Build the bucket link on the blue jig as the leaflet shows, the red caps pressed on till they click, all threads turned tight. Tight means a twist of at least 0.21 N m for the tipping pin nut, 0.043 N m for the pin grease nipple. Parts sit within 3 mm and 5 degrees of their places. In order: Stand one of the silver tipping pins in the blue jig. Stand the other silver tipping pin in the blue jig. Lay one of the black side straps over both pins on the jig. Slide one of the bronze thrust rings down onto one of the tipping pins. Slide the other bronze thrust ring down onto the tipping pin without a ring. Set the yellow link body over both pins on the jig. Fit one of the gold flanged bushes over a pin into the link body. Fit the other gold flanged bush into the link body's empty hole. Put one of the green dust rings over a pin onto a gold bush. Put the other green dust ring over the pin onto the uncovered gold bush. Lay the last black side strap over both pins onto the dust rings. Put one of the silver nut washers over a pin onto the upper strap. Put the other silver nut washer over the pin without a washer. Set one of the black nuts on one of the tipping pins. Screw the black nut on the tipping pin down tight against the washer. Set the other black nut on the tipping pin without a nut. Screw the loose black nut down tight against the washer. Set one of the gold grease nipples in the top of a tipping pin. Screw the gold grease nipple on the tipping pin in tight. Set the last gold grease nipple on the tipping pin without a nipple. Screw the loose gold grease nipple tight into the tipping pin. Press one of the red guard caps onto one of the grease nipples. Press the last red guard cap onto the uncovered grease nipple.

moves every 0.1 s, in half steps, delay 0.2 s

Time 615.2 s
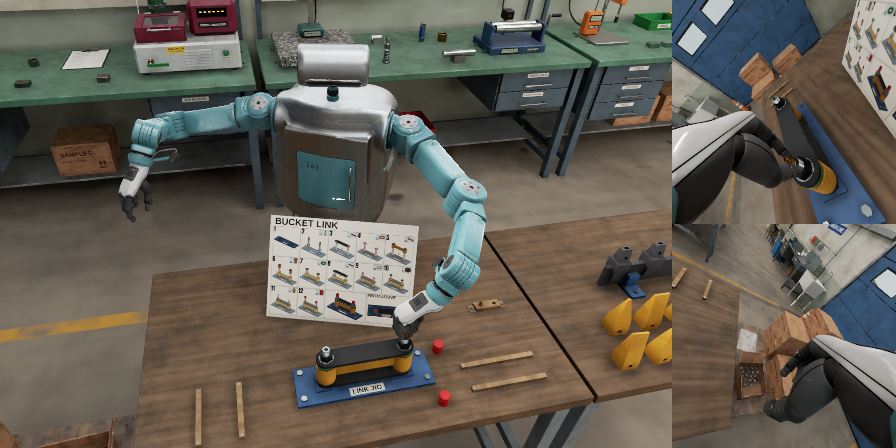C539 R365715526500600500456500410026t515519624i515575625m506544574e369692616 L547743443499600500597500526000t516464624i516443625m506455563e586693515

L500500500499474499500t500502500i500499500
L500500500500448500500t500502500i500498500
L501500501500428500500t500502500i500498500e573492536
L501500501500418500500t500503500i500497500
L500498500500416500500t500502500
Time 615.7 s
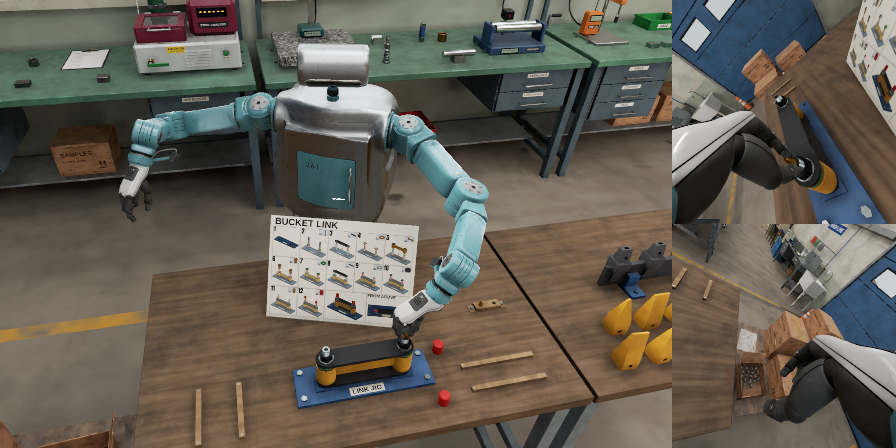C539 R365714526500600500456500410026t515519624i515575625m506544574e369693616 L548743443500600500586499551004t516467624i516440625m506456564e595693519

L497498500500416503500i500498499
L497500500500412503500t500501500i500499500m500500502
L500500500500406500500m500500504
L499498499500402500500i499499500
L499500499499400501500m500502505
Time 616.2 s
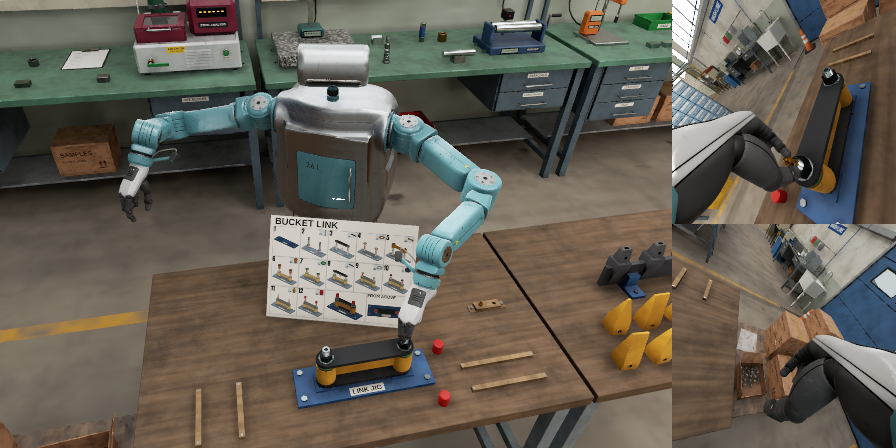C539 R365714526500600500456500410026t515519624i515575625m506544574e369693616 L548743444500600501525499597007t516469624i516437625m506456566e601690522

L499500499500398500500m500500506
L501500499501396499500t500501500
L500500500501396499500m500499504
L500502500500396497500
L499502501501398499500t499498500i500502500e396502469
